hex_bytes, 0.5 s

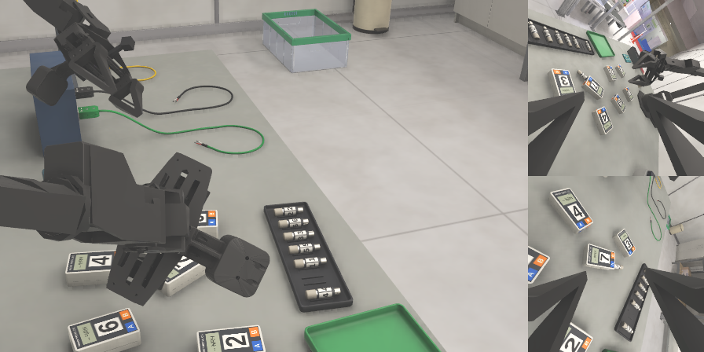R -99 431 597, -1 63 77, 42 -70 58, 61. L -195 380 846, 50 33 -80, -37 -76 -54, 66. Camera 561, 1 51 86, 100 -2 0

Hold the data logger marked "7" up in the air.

89A83C9669096AC40912E7FB7C17F68B98035ED000
